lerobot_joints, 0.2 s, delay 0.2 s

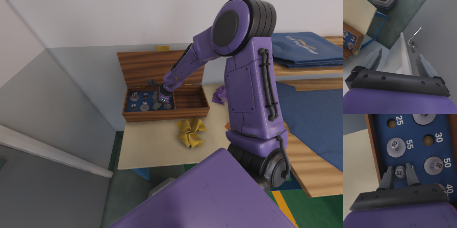R joints 140 11 2 105 48 -33 86, 542 -190 86, 24 44 -87, 88 -48 0, 34. L joints 157 -15 -45 65 77 -135 18, 471 351 491, 0 0 -100, 0 100 0, 94. Torso joints 699. Base. Head -31 54. Camera 113 -38 615, 50 -30 -81, -52 -85 0
{"right_j1.pos": 140.0, "right_j2.pos": 11.3, "right_j3.pos": 1.8, "right_j4.pos": 105.2, "right_j5.pos": 48.0, "right_j6.pos": -33.2, "right_j7.pos": 86.1, "right_grip.pos": 36, "left_j1.pos": 157.5, "left_j2.pos": -14.5, "left_j3.pos": -45.1, "left_j4.pos": 65.0, "left_j5.pos": 77.4, "left_j6.pos": -135.1, "left_j7.pos": 17.9, "left_grip.pos": 100, "t1.pos": 699.3, "forward.pos": 0.0, "left.pos": 0.0, "turn_left.pos": 0.0, "pan.pos": -31.4, "tilt.pos": 54.3}

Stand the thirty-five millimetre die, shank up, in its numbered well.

{"right_j1.pos": 139.5, "right_j2.pos": 11.5, "right_j3.pos": 1.9, "right_j4.pos": 105.1, "right_j5.pos": 48.0, "right_j6.pos": -32.8, "right_j7.pos": 85.7, "right_grip.pos": 0, "left_j1.pos": 157.5, "left_j2.pos": -14.5, "left_j3.pos": -45.1, "left_j4.pos": 65.1, "left_j5.pos": 77.3, "left_j6.pos": -135.1, "left_j7.pos": 17.9, "left_grip.pos": 100, "t1.pos": 699.3, "forward.pos": 0.0, "left.pos": 0.0, "turn_left.pos": 0.0, "pan.pos": -31.3, "tilt.pos": 54.3}
